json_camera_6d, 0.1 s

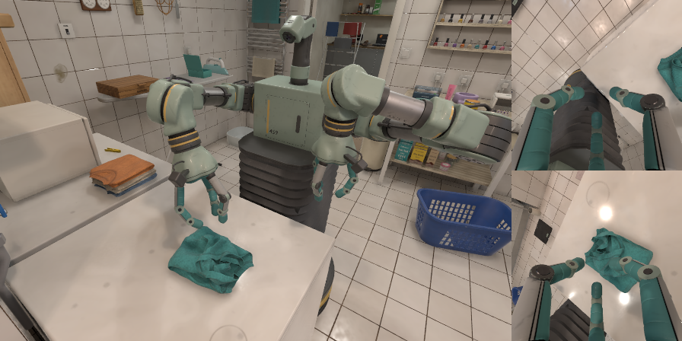R -93 95 556, 28 93 26, -79 7 60, 42, tips 0 -29 147, 25 15 147, -25 15 147. L 169 47 632, -3 86 51, -69 35 -63, 44, tips 0 30 147, 26 -15 147, -26 -15 146. Base. Camera 1368, 2 -86 -51
{"right": {"position": [-0.093, 0.095, 0.556], "rotation": [-0.541, 0.371, -0.755, -0.795, 0.069, 0.603], "gripper": 0.042, "thumb": [0.000, -0.029, 0.147], "index": [0.025, 0.015, 0.147], "middle": [-0.025, 0.015, 0.147]}, "left": {"position": [0.169, 0.047, 0.632], "rotation": [0.726, 0.367, -0.581, -0.687, 0.355, -0.634], "gripper": 0.044, "thumb": [0.000, 0.030, 0.147], "index": [0.026, -0.015, 0.147], "middle": [-0.026, -0.015, 0.146]}, "base": [0.000, 0.000, 0.000]}

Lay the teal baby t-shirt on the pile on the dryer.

{"right": {"position": [-0.134, 0.075, 0.578], "rotation": [-0.535, 0.378, -0.756, -0.785, 0.106, 0.610], "gripper": 0.045, "thumb": [0.000, -0.031, 0.147], "index": [0.026, 0.016, 0.147], "middle": [-0.027, 0.015, 0.147]}, "left": {"position": [0.169, 0.047, 0.632], "rotation": [0.726, 0.366, -0.582, -0.687, 0.355, -0.634], "gripper": 0.044, "thumb": [0.000, 0.030, 0.147], "index": [0.026, -0.015, 0.147], "middle": [-0.026, -0.014, 0.146]}, "base": [0.000, 0.000, 0.000]}
